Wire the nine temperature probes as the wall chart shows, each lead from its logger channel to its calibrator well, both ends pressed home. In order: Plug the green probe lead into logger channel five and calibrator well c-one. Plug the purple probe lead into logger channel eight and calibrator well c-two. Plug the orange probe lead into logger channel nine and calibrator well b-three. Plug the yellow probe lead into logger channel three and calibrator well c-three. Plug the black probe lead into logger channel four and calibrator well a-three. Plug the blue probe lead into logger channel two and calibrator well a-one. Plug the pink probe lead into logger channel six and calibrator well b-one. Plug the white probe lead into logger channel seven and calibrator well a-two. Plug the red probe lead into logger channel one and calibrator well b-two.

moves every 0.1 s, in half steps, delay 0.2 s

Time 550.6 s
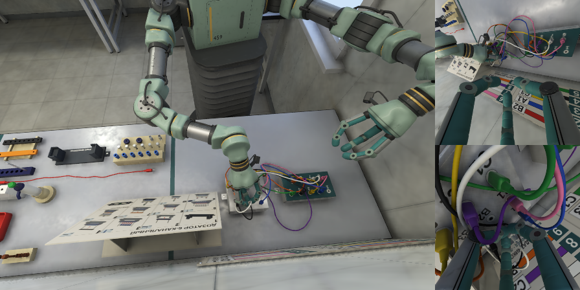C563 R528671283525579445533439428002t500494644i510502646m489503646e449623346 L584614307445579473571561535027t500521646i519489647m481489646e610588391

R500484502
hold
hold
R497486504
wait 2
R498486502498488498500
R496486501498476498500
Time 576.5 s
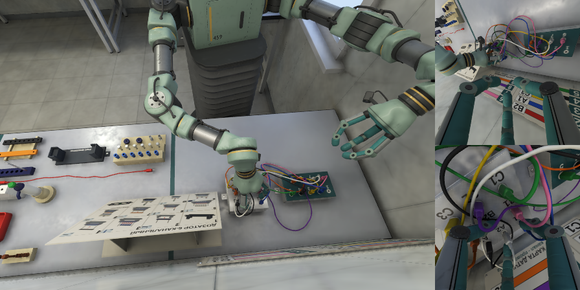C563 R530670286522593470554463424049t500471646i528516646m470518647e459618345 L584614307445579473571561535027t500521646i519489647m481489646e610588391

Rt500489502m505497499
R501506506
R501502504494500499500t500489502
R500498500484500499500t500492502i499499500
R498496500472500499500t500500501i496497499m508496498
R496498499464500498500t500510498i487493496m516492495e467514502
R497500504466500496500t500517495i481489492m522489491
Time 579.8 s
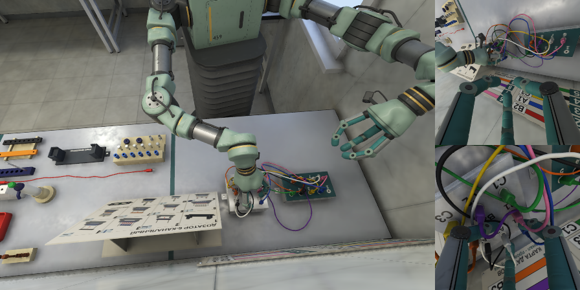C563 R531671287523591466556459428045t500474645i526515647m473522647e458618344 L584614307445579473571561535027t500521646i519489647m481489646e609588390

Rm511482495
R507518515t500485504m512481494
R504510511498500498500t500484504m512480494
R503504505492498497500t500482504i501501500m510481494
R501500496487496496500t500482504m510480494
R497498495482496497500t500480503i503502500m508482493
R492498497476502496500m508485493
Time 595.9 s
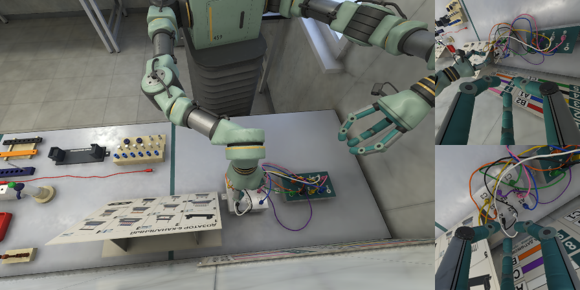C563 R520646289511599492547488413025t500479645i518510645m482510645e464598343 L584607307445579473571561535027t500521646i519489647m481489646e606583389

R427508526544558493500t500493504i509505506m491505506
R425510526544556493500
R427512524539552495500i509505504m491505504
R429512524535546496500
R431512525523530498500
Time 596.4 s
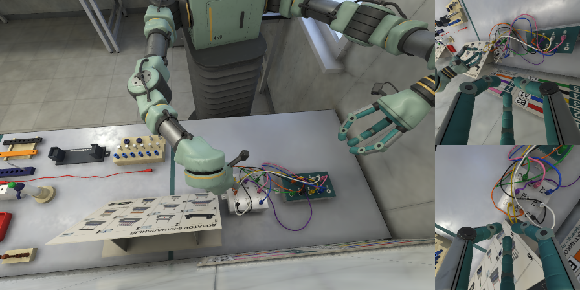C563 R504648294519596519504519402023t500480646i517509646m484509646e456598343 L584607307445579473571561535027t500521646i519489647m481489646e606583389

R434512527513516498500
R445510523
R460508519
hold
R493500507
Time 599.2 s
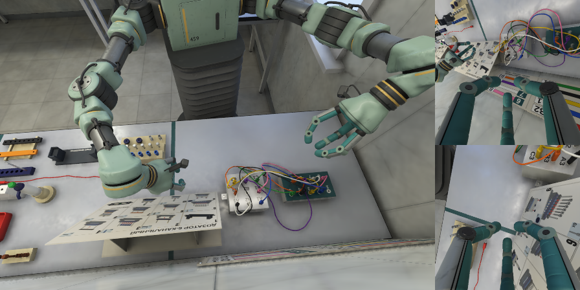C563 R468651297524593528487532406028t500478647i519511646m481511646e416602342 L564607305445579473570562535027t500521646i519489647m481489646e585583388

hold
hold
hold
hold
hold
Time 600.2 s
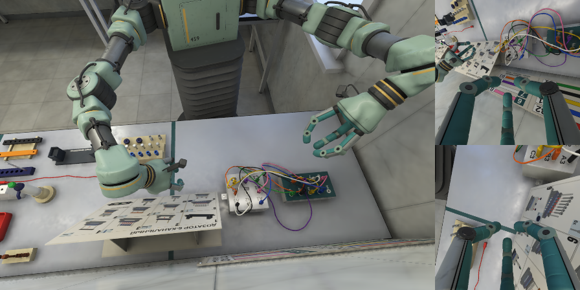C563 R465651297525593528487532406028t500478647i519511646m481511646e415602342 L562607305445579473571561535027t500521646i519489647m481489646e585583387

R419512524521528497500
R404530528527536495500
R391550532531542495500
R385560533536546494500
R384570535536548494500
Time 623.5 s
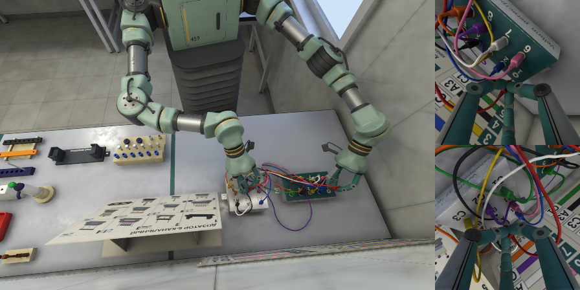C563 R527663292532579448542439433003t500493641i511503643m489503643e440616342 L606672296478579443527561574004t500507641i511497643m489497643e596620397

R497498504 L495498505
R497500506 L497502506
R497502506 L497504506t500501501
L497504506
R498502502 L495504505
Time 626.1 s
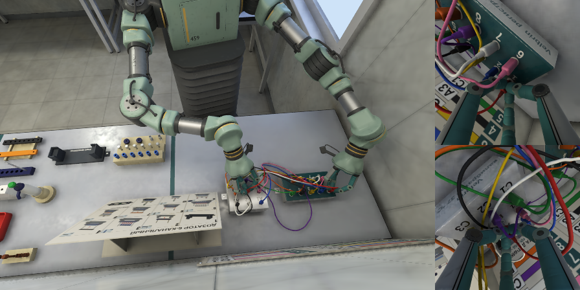C563 R527669292532579448542439433003t500494642i511503643m489503643e440620343 L607677296478579443528561574002t500505641i511497644m489498644e593622395

Rt500484505i508509503m492509503 L495496503t500516506i508491503m492491503
Ri508508502m492507502 Lt500508502i508492502m493492502
Ri503502501m497502501 Lt500506502m497497501
Li501499500
R497490504m501499500 L495492507t500506502i500501500m501501500
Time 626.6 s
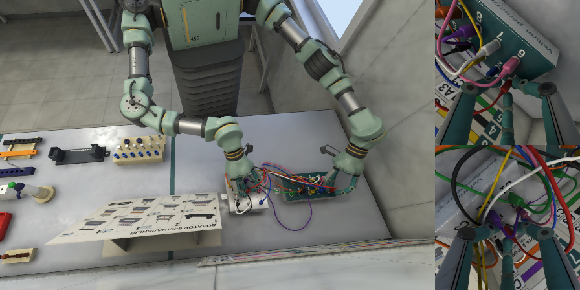C563 R527669292532579448542439433027t500478647i518511647m482511646e440620343 L607677296478579443528561574024t500518646i518489646m482490646e593622395

R495480505 L496480510
R495472507t500505500i495497500m505497500 L496470511t500498501i494504500m504503500
R495468507t500506500 L498464514i496502500m504503500
R497474508t500506500i495497500m505497500 L496468511t500494500i496502500m504503500
R497484506t500506500i495497500m505497500 Lt500495500i496502500m505502500
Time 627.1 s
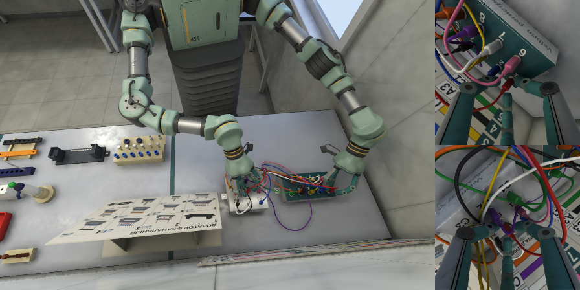C563 R527667292532579448542439433029t500477647i519511647m481511647e440619343 L607676296478580443528561574028t500523647i519489646m481489647e595622397

Rt500504498i495497498m504497498 L497490506t500495500i496502500m504502500
Rt500511495i486492493m513492493 Lt500497498i497502498m504502498
Rt500505500i495497500m505497500 Lt500491496i489506494m511507494
Rt500502501m502499501 Lt500495500i496502500m504502500
Rt500500502i504503502m495503502 Lt500498502i499501502
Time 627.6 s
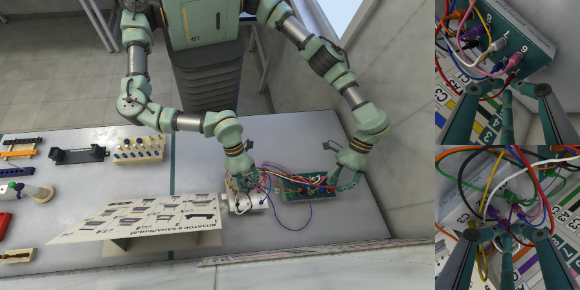C563 R526664293532579448542439433008t500487645i510506645m490506645e439617343 L607671298479579443528561574012t500514646i512493646m488493647e597621399

Rt500503501 Lt500500502i501500503m500500503
Rt500504500m496503501 Lt500496500i498501501m502501501
Rt500505500 Lt500495500i496502500m503502500
Rt500503500i500499500m500501500 L495496503t500495500i496502500m504502500
Rt500507496i490494495m510495495 Lt500495500i495503500m505503500
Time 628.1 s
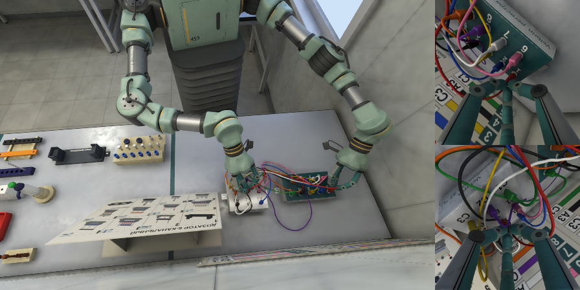C563 R526664293532579448542439433006t500492647i510506646m488506646e439617343 L607671298478579443528561574002t500509647i509495647m493496647e597621399

Rt500514491i480488487m520488487 Lt500493499i494504499
Rt500521485i472484478m527484479 Li494504499m506504499
Rt500518488i477486482m522487483 Lt500492496i491506495m509506495
Rt500501502i503501502m496502503 Lt500482490i480512486m521513486
Rt500501502 Lt500474483i470518475m530518475
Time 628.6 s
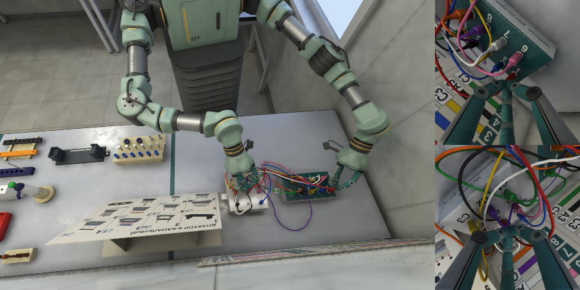C563 R526664293532579448542439433000t500497645i507504645m493505644e439617343 L607671298478579443528561574000t500506649i506496649m494496649e597621399

Rt500502501m496502502 Lt500472481i468519472m532520471
Rt500505497i494496497m505496497
Rt500507496i490494495m510494495
Rt500508495i489493494m510493495
Rt500506497i492495496m507496497
Rt500505497i493495496m506496497
hold
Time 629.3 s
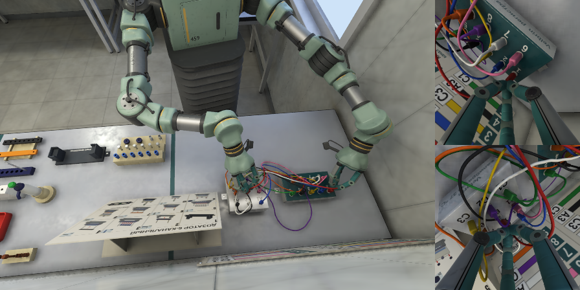C563 R526664293532579448542439433000t500497646i508505646m492505646e439617343 L607671298478579443528561574000t500505648i505496648m495496649e597621399

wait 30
R497502504 L495502503
R495512505 L497512506
R495516507 L497516508
hold
hold
hold
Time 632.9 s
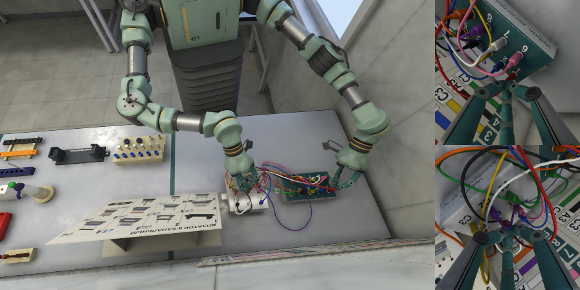C563 R526665294532579448542439433000t500497646i507505646m492506646e439618343 L607671298478579442528562574000t500504648i505496648m495495649e597621399

hold
hold
hold
hold
hold
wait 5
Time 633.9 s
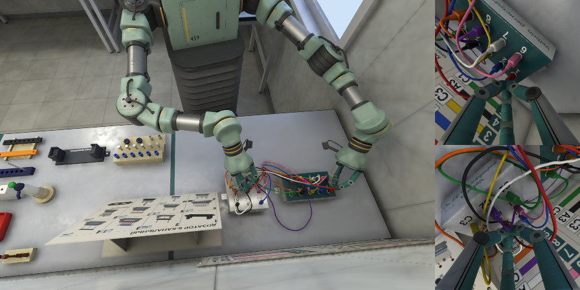C563 R526665294532579448542438433000t500498646i507505646m491506646e439619343 L607672298478579442528562573000t500504648i505495648m495495649e597621399

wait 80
R498506500
R498508500 L495500505t500478485i473517476m527518476
R498512502 L495492505500502498500t500495493i490508489m511508489
R496514501 L495490505t500512498i508497497m492497497e504492503
R495514503 Lt500517499i514493499m486494498
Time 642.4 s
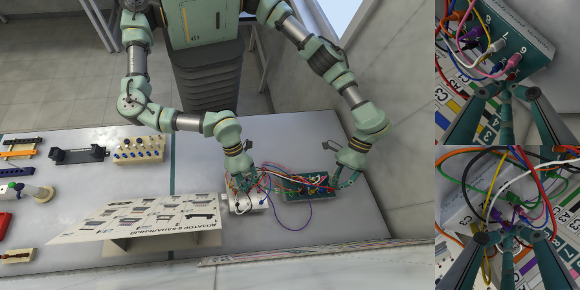C563 R526665294532579448542438433000t500498646i507505646m491506646e439619343 L607672298478579442528561574000t500504648i505495648m495495649e597621399

R493516503 Li514492501m485492500
R496518501 L497492504t500509501i510494501m490494501
R496520501 L497486506
L499472508i501500500
R496520501 L502452513
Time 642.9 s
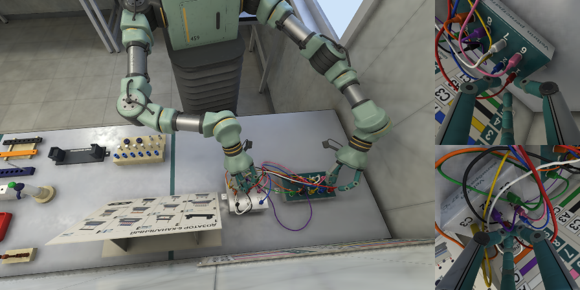C563 R526665294533578447542438434000t500499645i507506646m491507646e438619343 L607671299478579442529562573026t500521646i518489646m481489646e599620400

L503432519
L505408529
L503392541
L503386553
L501394563
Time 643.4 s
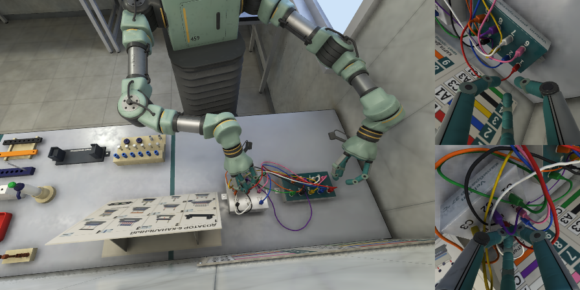C563 R526667294533579448542438433000t500499645i507506646m491507646e438620343 L608658302479579442529562573028t500522646i519489646m480489646e604616405

L501412565e541458556
L500430561
L498448544
L498462526
L496478510
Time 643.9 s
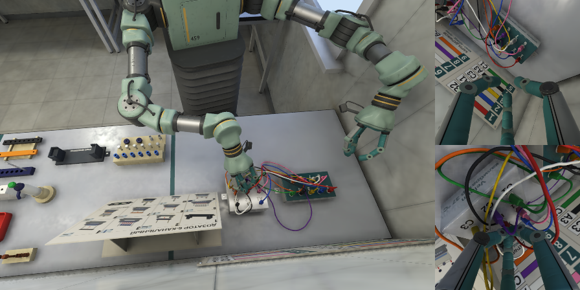C563 R526667294532579448542438433000t500498645i507506646m491507646e438620343 L609637316479579442529562573028t500522646i519489646m480489646e615606418

hold
L498496502
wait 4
L498500498
hold
hold
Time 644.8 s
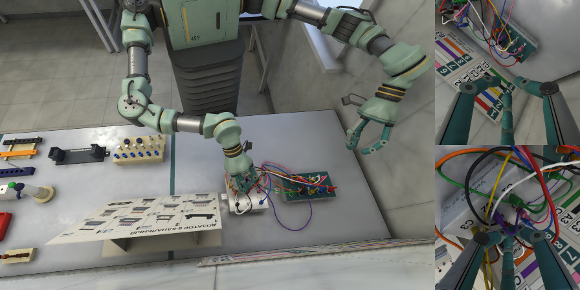C563 R526667294533579448542438433000t500499645i507506646m491507646e438620343 L609634318478579442529562573028t500522646i519489646m480489646e616604420

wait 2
R496500501t500503499i495495497m506495497
R497494504t500497500i498497499m503496498
R497484504t500490501i503500500m498499500
R497474506502502500500i503501501m499499500
R498462510507506497500t500488501i507504501m495503501
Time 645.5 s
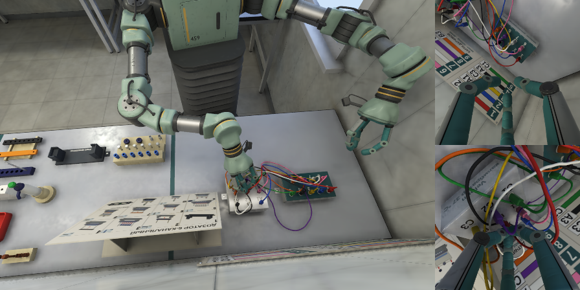C563 R526667294532579448542439433000t500498646i507505646m491506646e438620343 L609634317478579442529561573028t500522646i519489646m480489646e616604420

R502456513513512496500t500495500i504502500m497502500
R505454515521518496500t500492500i507504500m493504500
R511456516527522495500t500497500i503502500m497502500
R513464517530524493500t500492500i507504500m493504500
R514474513532526491500t500496500i504502500m497502500
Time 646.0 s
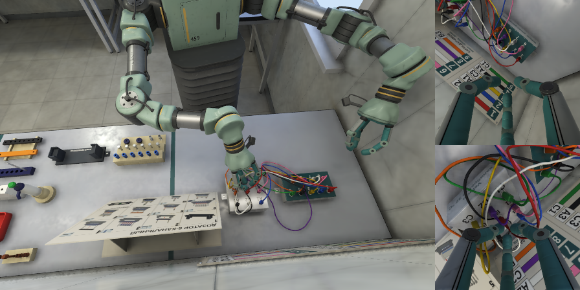C563 R526660296530582452536443426014t500485647i513507646m487507646e440615342 L609634317478579442529561573028t500522646i519489646m480489646e616604420

R514482511534528492500t500493500i507504500m493504500
R513488508534530492500t500497500i504502500m497502500
R515492509534528492500t500493500i506504500m494504500
R515496507534528492500t500496500i503502500m497502500
R513496504532524493500t500493500i506504500m494504500
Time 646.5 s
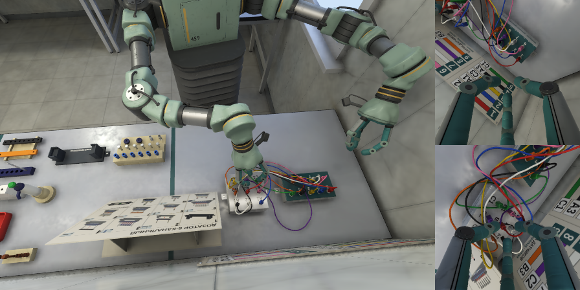C563 R530655299527591468516462409032t500476647i521512646m479512646e448609342 L609634317478579442529561573028t500522646i519489646m480489646e616604420

R514498502527522495500t500497500i504502500m496502500
R510502500523520494500t500494500i506503500m494504500
R510504502519518495500t500497500m496502500
R506510503t500493500i506503500m494503500
R505512505504504499500t500496500i504502500m497502500
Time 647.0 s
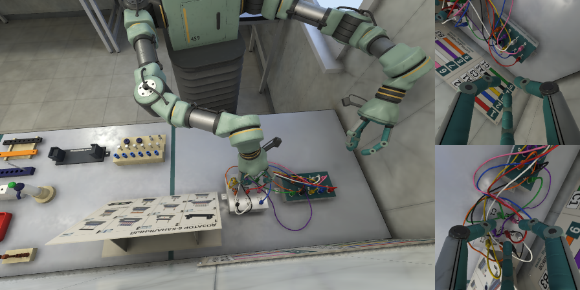C563 R534655300527595485497485401046t500469647i527516646m473516646e457607344 L609634317478579442529561573028t500522646i519489646m480489646e616604420

R503516505t500493500i506503500m494503500
R503518507t500497500i503502500m497502500
R503522507500500500500t500495500i505503500m495503500
R503526507
R501528504
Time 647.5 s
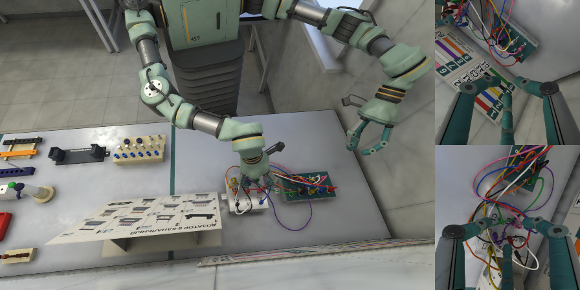C563 R536659300528595488492490401062t500460647i534519646m466519647e460608345 L609634317478579442529561573028t500522646i519489646m480489646e616604420

R497530504
R496528501
R495528503
R497524504i501500501
R497522504i502500501
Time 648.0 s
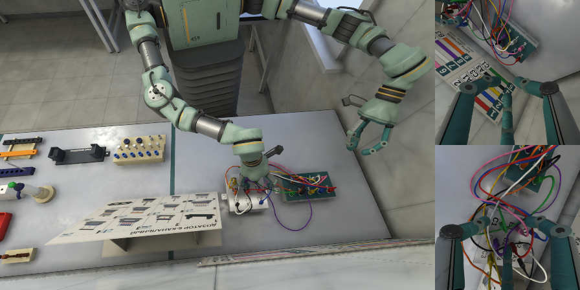C563 R536666300528595488492490401069t500458647i536521646m463521646e460612346 L609634317478579442529561573028t500522646i519489646m480489646e616604420

R496514501
R493506503i501500500
R491500503
R487498504500498500500
R485498504500496500500
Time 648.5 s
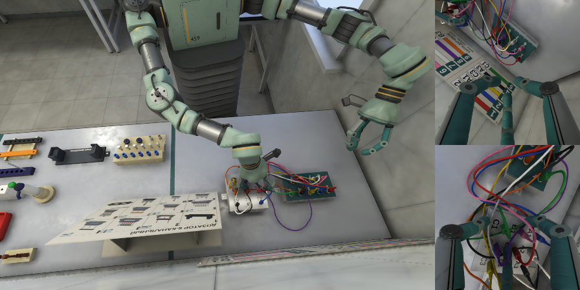C563 R536671300528595488492490401069t500458647i537521647m463521646e461615347 L609634317478579442529561573028t500522646i519489646m480489646e616604420

R484496501500494500500m499500500
R486496502500494498500
R488496500500494498500
R488498500
R490496500500498500500m498501500
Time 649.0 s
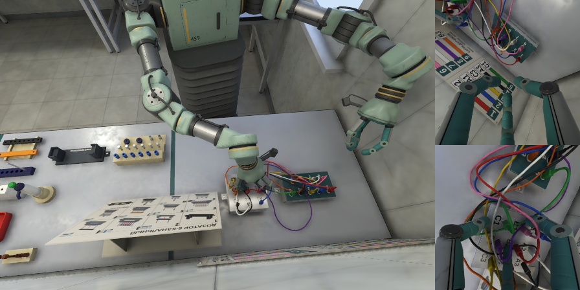C563 R534671300528595489494490401069t500458647i538521647m464521646e458616346 L609634317478579442529561573028t500522646i519489646m480489646e616604420

R490492500
R492484501i499500500m497501501
R494476501
R495470503m496502501
R497466504
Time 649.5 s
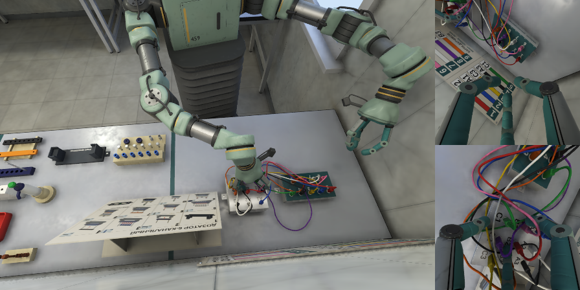C563 R533670300529595490497490401069t500457647i538521647m464521646e456616345 L609634317478579442529561573028t500522646i519489646m480489646e616604420

R499460504
R499456504e511468498
R501456506m501500499
R499470506m502499499
hold
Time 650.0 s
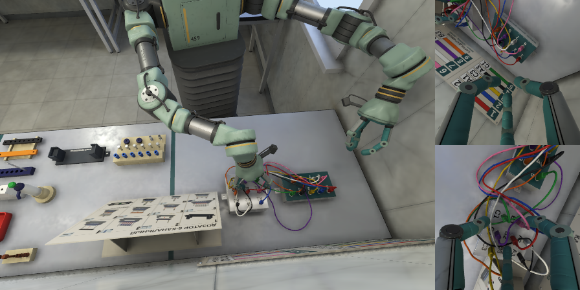C563 R533663300529595490497490401071t500457647i537522647m461522647e456611345 L609634317478579442529561573028t500522646i519489646m480489646e616604420

hold
R498496502
hold
R497494504t500503500i498499500m503498500
R497484504t500507499i492495498m508496499
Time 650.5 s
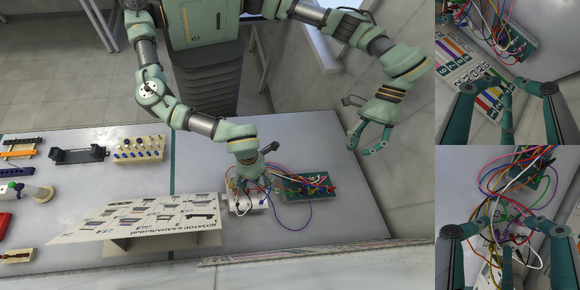C563 R533659300529595490497490401069t500457647i537521647m463522646e456608344 L609634317478579442529561573028t500522646i519489646m480489646e616604420

R497472504t500503500i497498500m502499500
R496460501496496501500t500503500i496498500m503498500
R495458503489492502500t500510498i489493497m512493497
R493464503483486503500t500504500i497498500m504498500
R492472501477480504500t500503500i496498500m503498500
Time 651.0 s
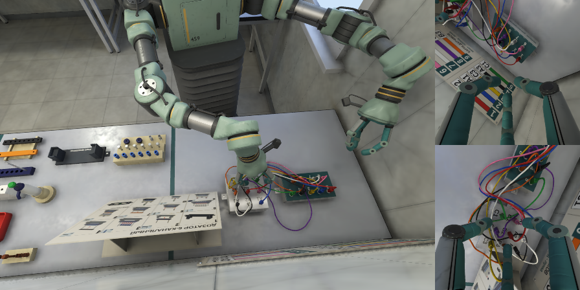C563 R533655300528595489498489401059t500462646i532519646m467519646e456606344 L609634317478579442529561573028t500522646i519489646m480489646e616604420

R486484498473476503500t500509498i489494497m510494497
R485494495469474505500t500504501i498499501m502499501
R481502495469474505500t500503501i499499501m502499501
R481504495469474505500t500502500i497498500m503498500
R479506492469474505500t500512496i485492494m514492494
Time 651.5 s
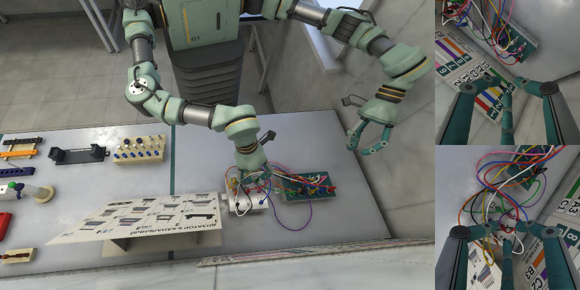C563 R532651299528593477513473405035t500473645i521512644m478513644e451605343 L609634317478579442529561573028t500522646i519489646m480489646e616604420

R479506492469474505500t500505500i497498501m503498501
R479508492469474505500i500500502m500500502
R481508495471476505500t500497502i503502503m497502503
R483508495473478505500t500508497i490494495m510494495
R485508495475480504500t500504501i497498501m503498501
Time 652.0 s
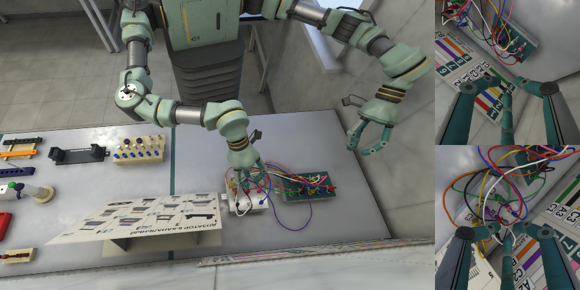C563 R528652297531587461532452419025t500478646i517510645m482510645e442609342 L609634317478579442529561573028t500522646i519489646m480489646e616604420

R489504496479480503500t500503501i498499501
R490504498486482502500t500500502i501501503m499501503
R492508499t500504500i498499501m503499501
R494512501t500505500i496498500m504498500
R496518499t500505500i496497500m504497500
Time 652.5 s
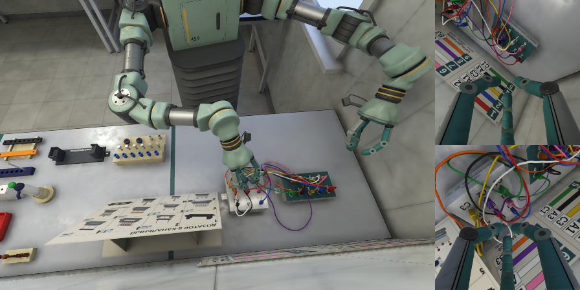C563 R525654295536579451547439436018t500482647i514508646m485509647e436613342 L609634317478579442529561573028t500522646i519489646m480489646e616604420

R498520502t500504500i496497500m504497500
R500524502t500505500i496497500m504497500
R500524502t500505500i496498500m505497500
R498524500t500505500i495498500m505497500
R498522500t500505500i496498500m505497500
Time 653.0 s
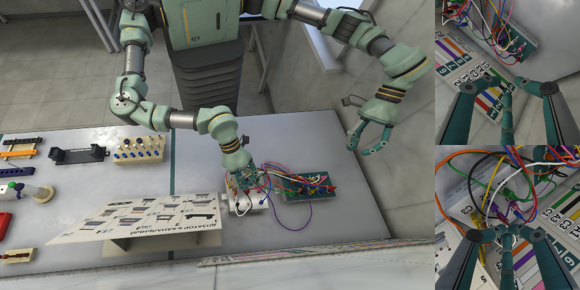C563 R525659295536579451547439436004t500490646i508505647m491505647e435616342 L609634317478579442529561573028t500522646i519489646m480489646e616604420

R500520500t500503498i495497497m505497497
R500518500t500505497i494496496m507496496
R500516500t500505497i493496496
R500516500t500505498
R498514500
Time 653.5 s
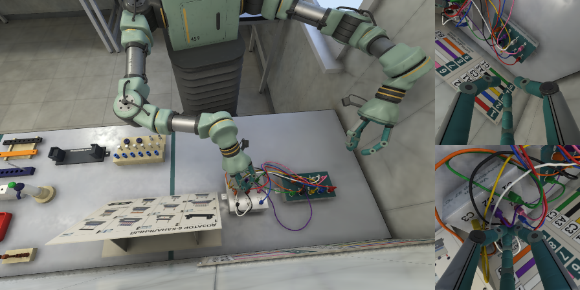C563 R525665294536579451547439436000t500492647i506503647m493503647e436619343 L609634317478579442529561573028t500522646i519489646m480489646e616604420

R498514502
R498514502t500505498
R498520502
R498524502t500507497i490494495m510494495
R498526502
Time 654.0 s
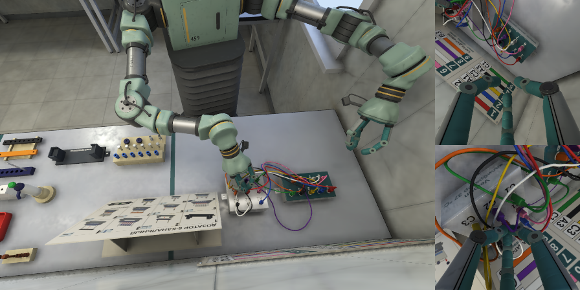C563 R525667294537579451547438437000t500493647i507504647m493504647e436621343 L609634318478579442529562573028t500522646i519489646m480489646e616604420

R498528502
R498532500
R498534500
Rm510493494
hold
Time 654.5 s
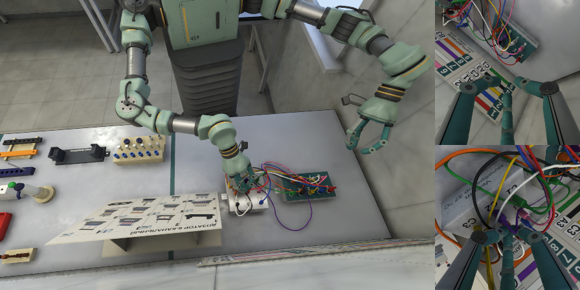C563 R525668294537578450546437438000t500495646i507506648m493506648e436623344 L609634318478579442529562573028t500522646i519489646m480489646e616604420

hold
R496510499502500502500t500503498i493493495m509493495
R496492501500500500500t500495499i501498497m501498497
R497478504t500486500i509503498m492503498
R497464506t500484500i512506499m489506499
R498442510t500488501i512507501m489506501
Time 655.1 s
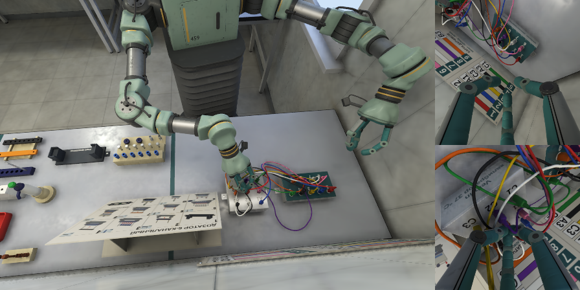C563 R525668294538578449546437438001t500492646i507505647m492505647e435623344 L609635317478579443529561573028t500522646i519489646m480489646e616605419

R496426513i507504501
R492408521
R483396528
R465400541
R448412552e452436494
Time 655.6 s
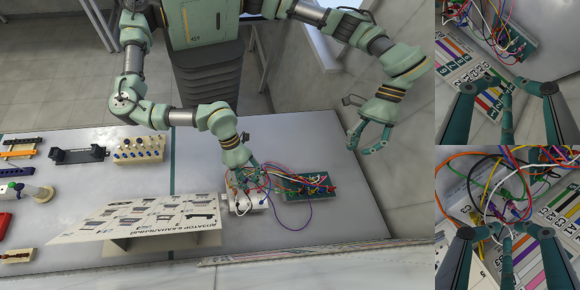C563 R525654297538577449546437438027t500478647i519511647m481511647e434616342 L609634317478579442529562573028t500522646i519489646m480489646e616604420

R441432557e443452498
R446448552e449462501
R461462538
R476472524
R488484512
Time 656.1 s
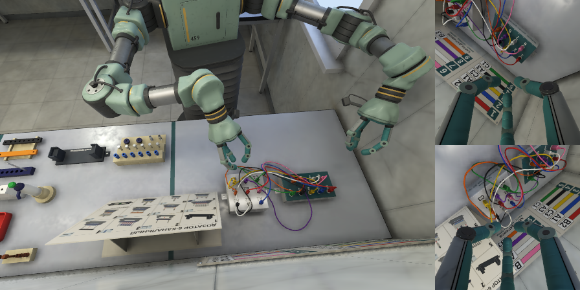C563 R515637307538577449546436438027t500478647i519511647m481511647e424603341 L609634317478579442529562573028t500522646i519489646m480489646e616604420

hold
hold
hold
hold
hold
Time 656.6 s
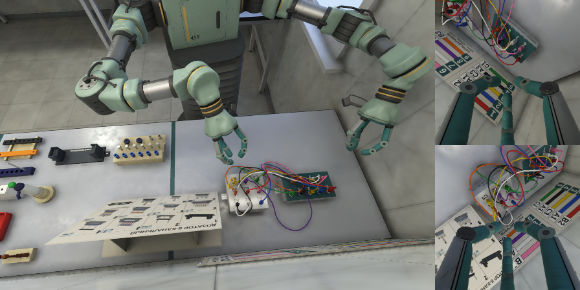C563 R513634309538578449546437438027t500478647i519511647m481511647e421600341 L609634317478579442529561573028t500522646i519489646m480489646e616604420

hold
hold
hold
hold
hold
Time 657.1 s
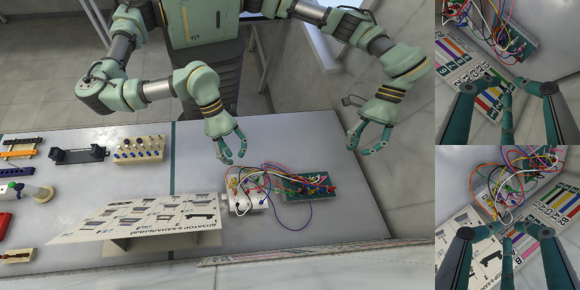C563 R513634309538578449546437438027t500478647i519511647m481511647e421600341 L609634317478579442529561573028t500522646i519489646m480489646e616604420

done
